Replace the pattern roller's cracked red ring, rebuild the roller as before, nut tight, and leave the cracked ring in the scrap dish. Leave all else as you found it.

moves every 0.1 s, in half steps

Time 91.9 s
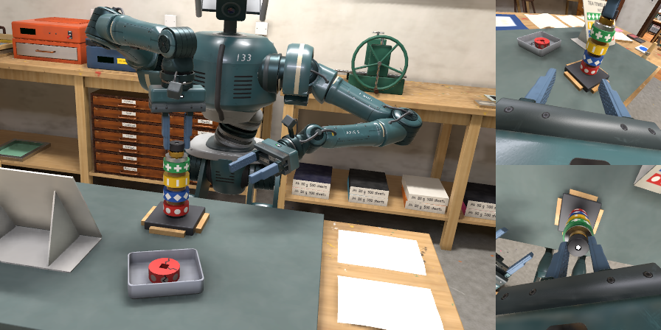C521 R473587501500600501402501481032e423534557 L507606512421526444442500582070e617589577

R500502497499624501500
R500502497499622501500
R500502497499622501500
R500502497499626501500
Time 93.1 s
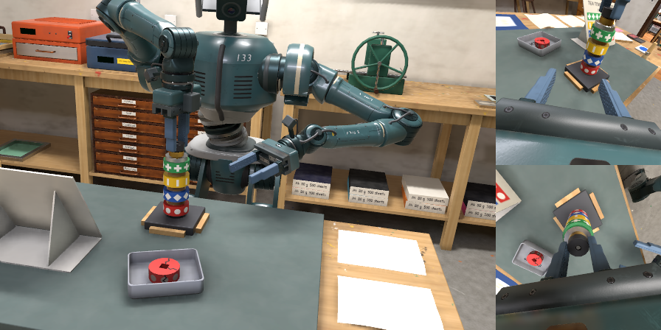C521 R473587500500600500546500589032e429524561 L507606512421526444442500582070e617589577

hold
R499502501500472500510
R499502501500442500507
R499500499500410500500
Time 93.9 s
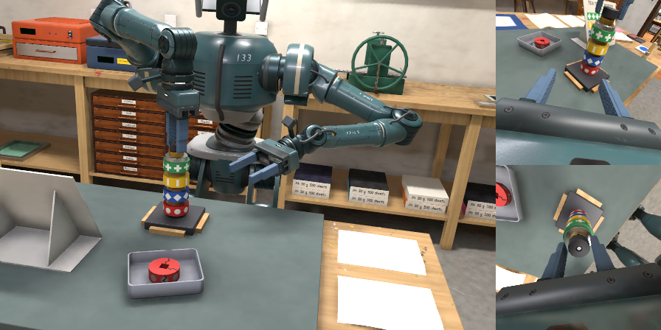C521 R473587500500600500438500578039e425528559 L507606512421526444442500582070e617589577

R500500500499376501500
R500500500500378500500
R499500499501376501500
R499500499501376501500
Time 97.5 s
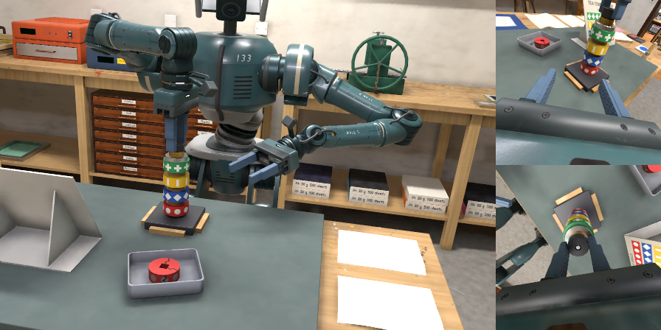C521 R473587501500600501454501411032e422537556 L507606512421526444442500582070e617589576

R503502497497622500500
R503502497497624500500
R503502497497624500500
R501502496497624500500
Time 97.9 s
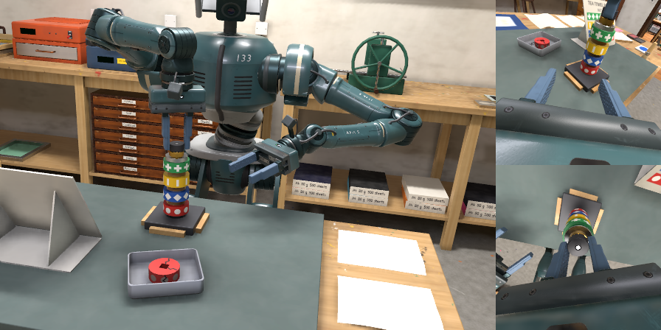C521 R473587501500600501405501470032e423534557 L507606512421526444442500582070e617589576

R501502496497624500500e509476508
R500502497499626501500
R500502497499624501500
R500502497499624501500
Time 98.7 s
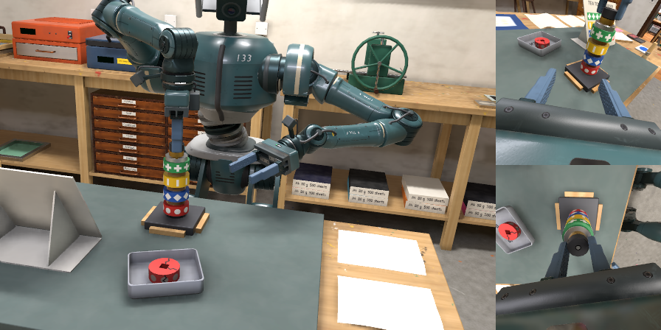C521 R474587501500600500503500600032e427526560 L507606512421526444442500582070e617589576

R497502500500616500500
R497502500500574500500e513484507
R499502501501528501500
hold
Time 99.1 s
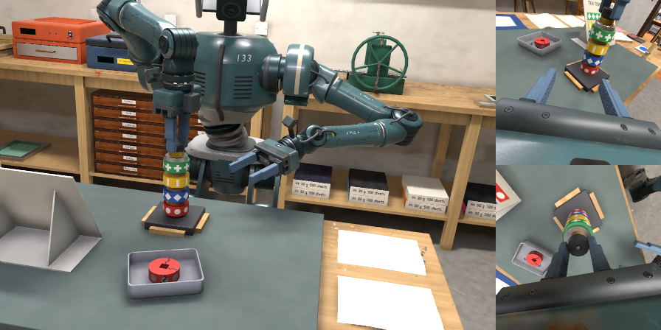C521 R474587500500600500546500589032e429524561 L507606512421526444442500582070e617589576

hold
R499502501501472501510
R499502501501442501507
R497502500501410501500
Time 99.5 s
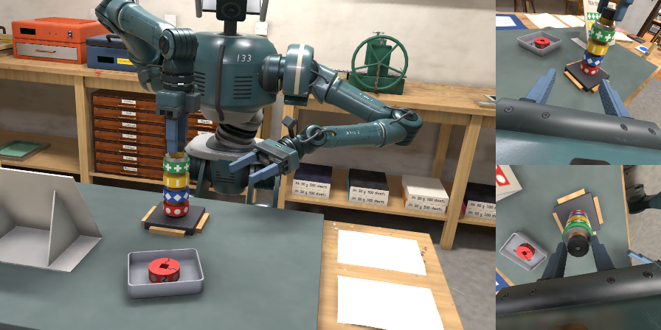C521 R473587501500600500520500598039e428525561 L507606512421526444442500582070e617589576

R500500500500388500500
R500500500500378500500
R500500500500378500500
R499500499500376500500
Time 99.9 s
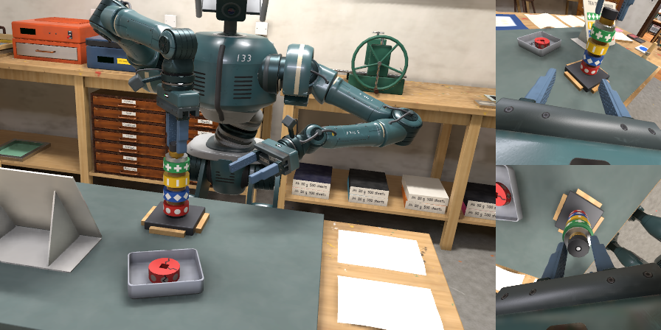C521 R473587501500600500438500578039e425529559 L507606512421526444442500582070e617589576

R500500500500378500500
R500500500500376500500
R500500500500376500500
R501500499500378500500e496510496
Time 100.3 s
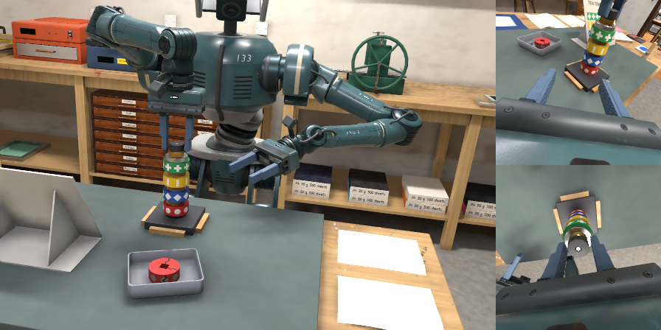C521 R473587501500600500401500511039e423533557 L507606512421526444442500582070e617589576

R500500500499378501500
R500498500499378501500
R500500500501378501500
R501500499501376501500
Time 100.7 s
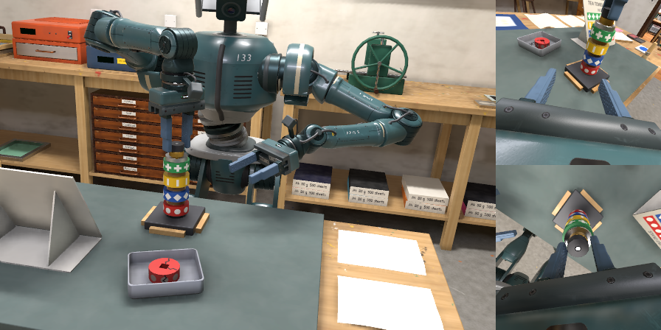C521 R473587501500600500437500423039e422535556 L507606512421526444442500582070e617589577

R501500499500376500500
R500500500500376500500
R499500501501376501500
R500500500501376501500
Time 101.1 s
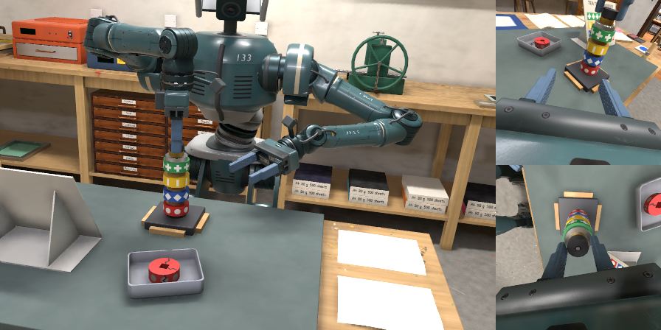C521 R473587501500600500510500401039e421539555 L507606512421526444442500582070e617589577

R500500500500376500500
R500500500500376500500
R500502500501376501500e501506499
R500500500501378501500
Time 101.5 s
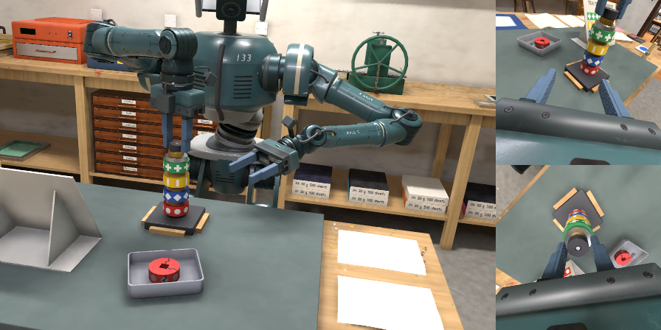C521 R473587501500600500590500456039e421541554 L507606512421526444442500582070e617589577

R500500500500376500500
R500500500500376500500
R500500500500384500500
R500500500499426501500
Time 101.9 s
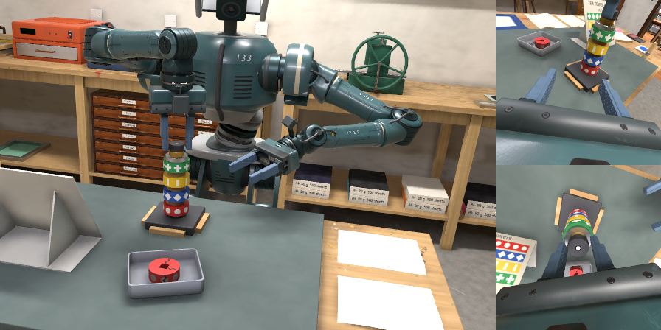C521 R473587501501600500593499537039e420544554 L507606512421526444442500582070e617589577

R500500500499472501500
hold
hold
R500500500500528500461
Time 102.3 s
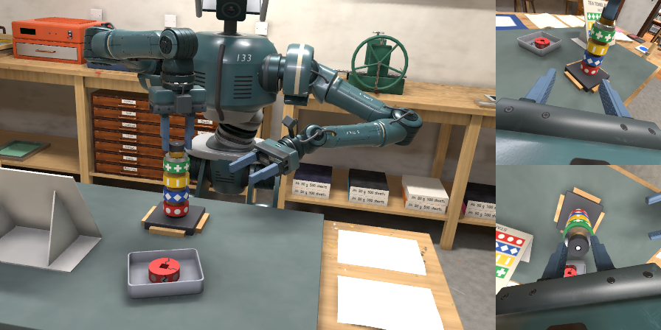C521 R473587501500600500591500541039e420544554 L507606512421526444442500582070e617589577

R500500500501556499500
R501500499501588499500
R501500499500610500500
R501500499499622499500e502484504
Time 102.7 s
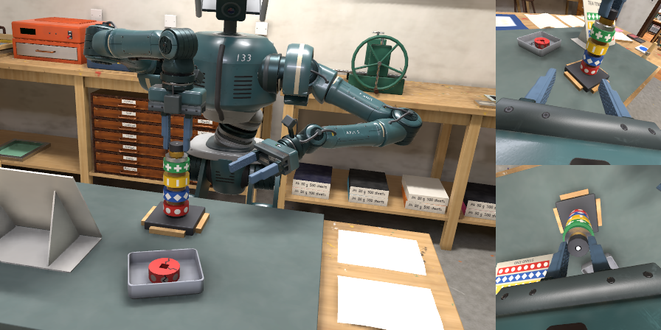C521 R473587501500600500597500475031e421543554 L507606512421526444442500582070e617589576

R501500499499624499500
R501500499499622499500
R501500499499624499500
R501500499499624499500
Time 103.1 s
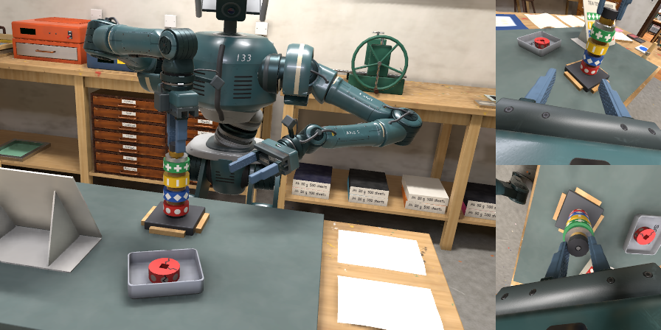C521 R473587501500600501541501409031e421540555 L507606512421526444442500582070e617589576

R501500499499624499500
R501500499497624500500e503482506
R503500497497626500500
R503500497497624500500
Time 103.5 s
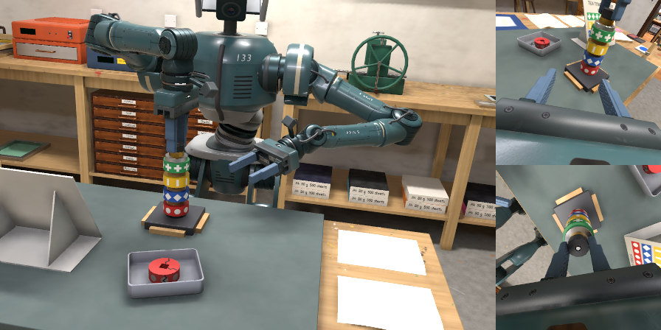C521 R473587501500600501464501407031e422537556 L507606512421526444442500582070e617589576

R503500497497624500500
R503500497497622500500
R503500497497624500500e507478507
R501500496497624500500
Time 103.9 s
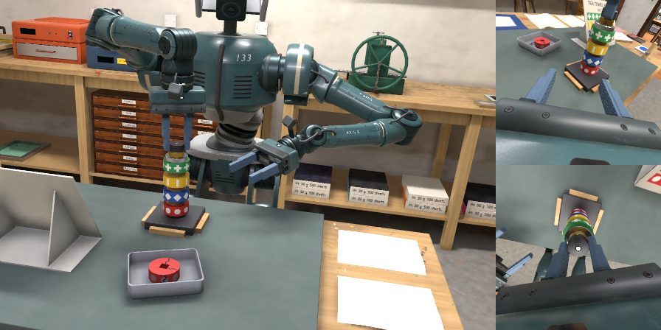C521 R473587501500600501402500481031e423534557 L507606512421526444442500582070e617589577

R500500497497624500500
R500500497499626501500
R500500497499620501500
R501500499500594500500
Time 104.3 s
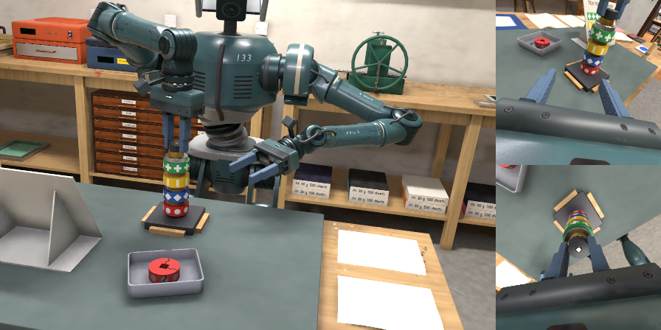C521 R473587500500600500421500561030e424531558 L507606512421526444442500582070e617589577

R501500501500562500500
R504500501500544500500
R504500501500542500500
R504500501500542500500
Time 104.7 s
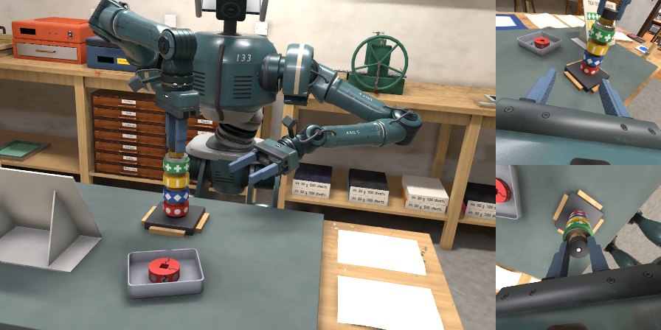C521 R473587500500600500446500584029e425529558 L507606512421526444442500582070e617589576

R504500501500542500500
R504500501500542500500
R504500501500542500500e509488505
R504500501500544500500
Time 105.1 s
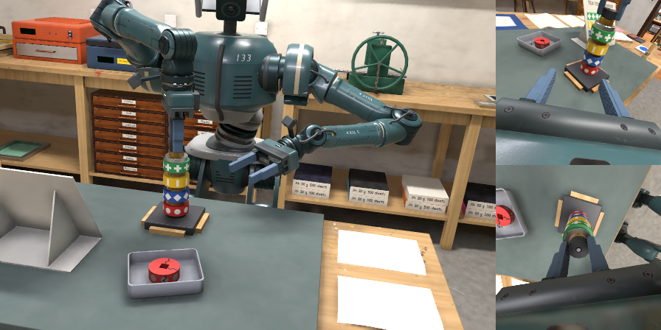C521 R473587500499600500468500595029e426528559 L507606512421526444442500582070e617589576

R500500500500486500500
hold
hold
hold
hold
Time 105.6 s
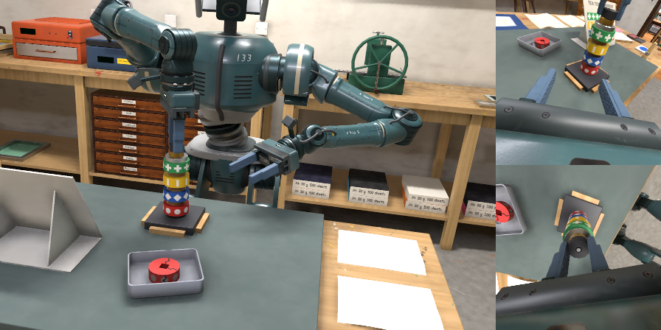C521 R473587500499600500464500593029e426528559 L507606512421526444442500582070e617589577

R500500500500498500518
hold
hold
hold
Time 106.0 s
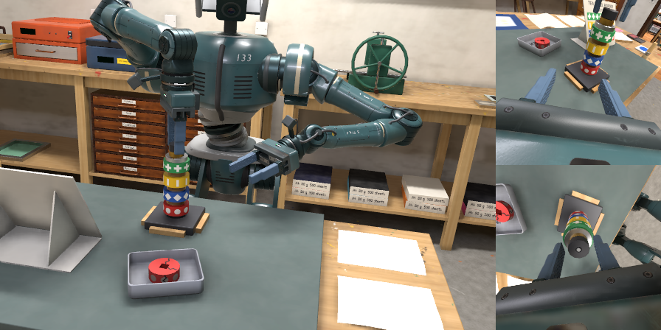C521 R473587500499600500463500593047e426528559 L507606512421526444442500582070e617589577

hold
hold
R500494500
R500482500
R500466503
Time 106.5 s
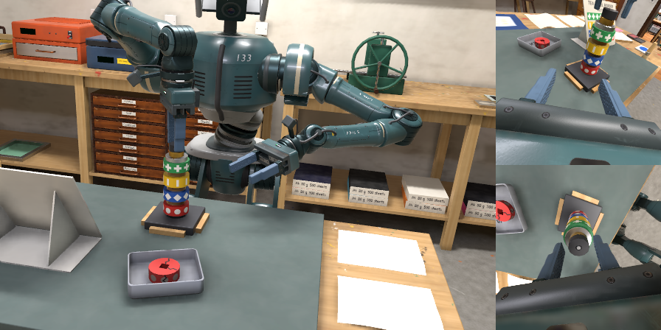C521 R473585500500600500463500593047e426527559 L507606512421526444442500582070e617589577

R496448507
R485442522
R469450545
R457462563
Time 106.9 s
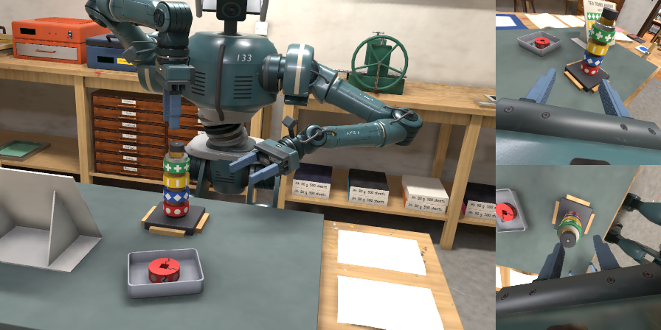C521 R468574507499600500463500593047e422521564 L507606512421526444442500582070e617589577

R454472569
R459478563
R472486545
R482492525
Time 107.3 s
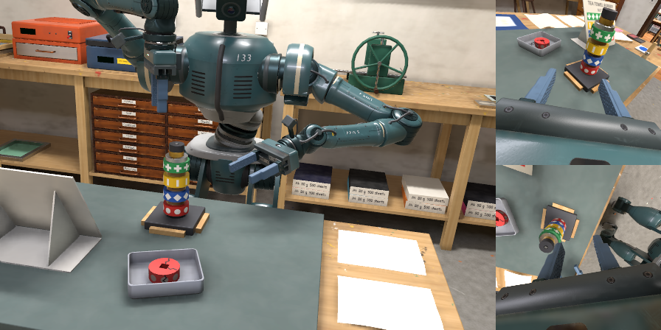C521 R461570518499600500463500593047e409516573 L507606512421526444442500582070e617589577

hold
hold
hold
hold
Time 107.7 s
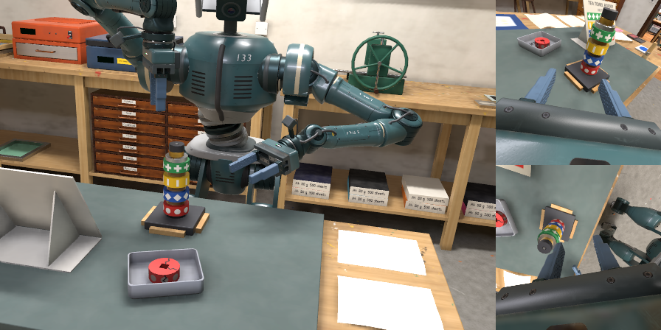C521 R460570519499600500463500593047e408516574 L507606512421526444442500582070e617589577

hold
hold
hold
hold
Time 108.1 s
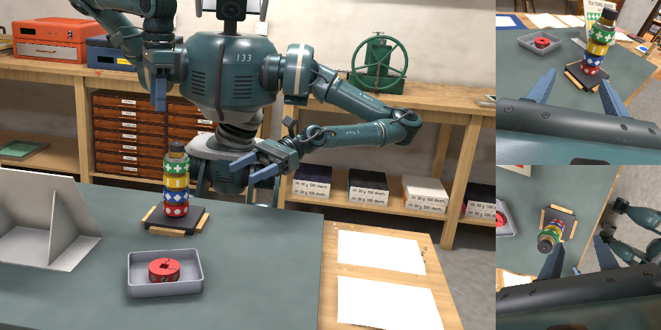C521 R460570519499600500463500593047e408516573 L507606512421526444442500582070e617589577

hold
hold
hold
hold
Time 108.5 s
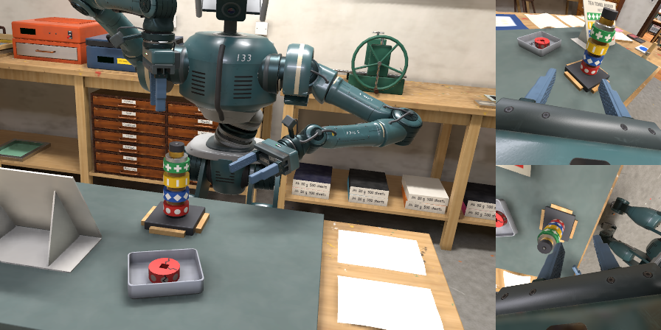C521 R460570519499600500463500593047e408516573 L507606512421526444442500582070e617589577

done
